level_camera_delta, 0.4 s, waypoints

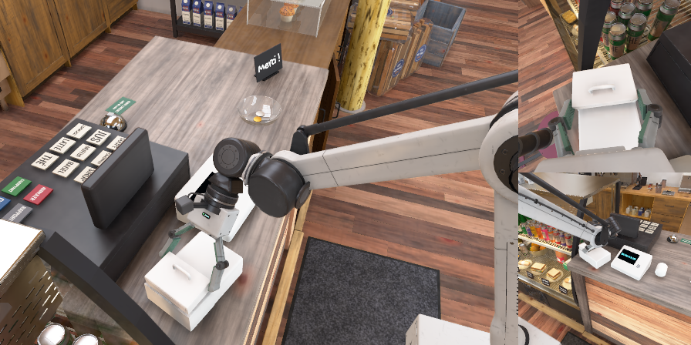R -101 739 458, -37 77 -52, -82 0 58, 110. Camera 820, 4 70 71, 100 -5 0

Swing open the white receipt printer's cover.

R486465479499500500491
